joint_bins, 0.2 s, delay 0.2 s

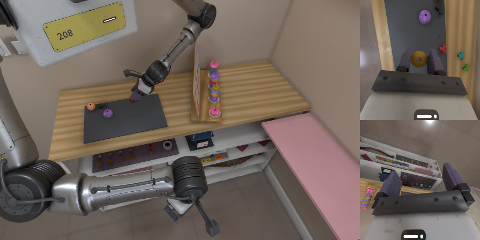R joints 43 14 -63 82 44 -93 55, 506 -43 1081, 0 0 -100, 0 -100 0, 94. L joints -8 57 -81 125 42 -45 109, -44 156 1010, -44 -50 -75, -75 66 0, 37. Torso joints 662. Base. Camera 630 -195 1679, -46 45 -76, 69 73 1

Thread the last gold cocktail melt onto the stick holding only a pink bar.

128 128 128 128 128 128 128 255 145 151 132 131 171 127 95 93 128 128 128 128
